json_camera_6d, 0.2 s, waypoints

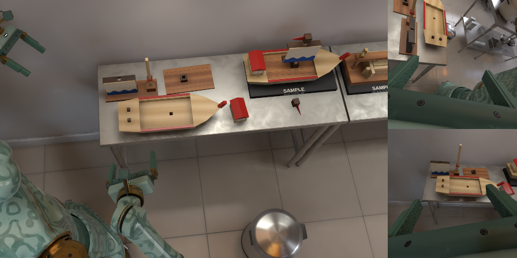R -172 94 1152, -7 -61 79, 94 -30 -15, 110. L -513 -220 1306, 73 53 42, -14 73 -67, 110. Base. Camera 2342, 2 -36 -93
{"right": {"position": [-0.172, 0.094, 1.152], "rotation": [-0.324, -0.731, -0.601, 0.944, -0.297, -0.147], "gripper": 0.110}, "left": {"position": [-0.513, -0.220, 1.306], "rotation": [0.665, -0.430, -0.611, -0.145, 0.728, -0.670], "gripper": 0.110}, "base": [0.000, 0.000, 0.000]}

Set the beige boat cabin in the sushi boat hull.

{"right": {"position": [-0.170, 0.094, 1.154], "rotation": [-0.322, -0.731, -0.601, 0.944, -0.296, -0.146], "gripper": 0.110}, "left": {"position": [-0.511, -0.220, 1.307], "rotation": [0.666, -0.430, -0.610, -0.144, 0.728, -0.670], "gripper": 0.110}, "base": [0.008, -0.013, 0.025]}
